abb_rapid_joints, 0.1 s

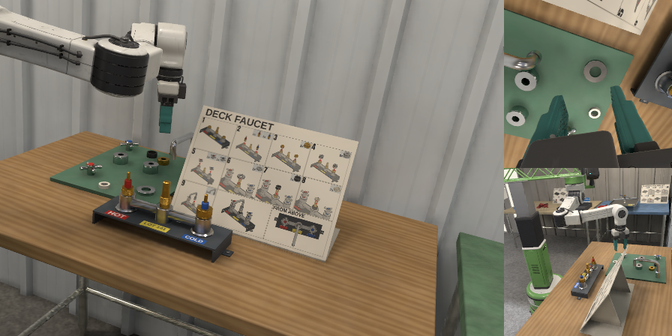R joints 102 82 -89 116 83 -94 89, 634 -389 205, 0 0 -100, -97 -26 0, 48. Torso joints 508. Base. Camera -639 -658 606, 94 2 -35, 7 -99 14
MoveAbsJ [101.9,82.5,-89.2,116.1,83.4,-94.2,88.8], vmax, fine, tool0;
g_MoveTo 48.0;
Set_torso [508.0];
Set_base [0.0,0.0,0.0];

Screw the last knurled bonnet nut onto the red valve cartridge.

MoveAbsJ [93.7,82.9,-90.9,110.9,82.9,-91.9,68.0], vmax, fine, tool0;
Set_base [0.3,0.2,0.0];
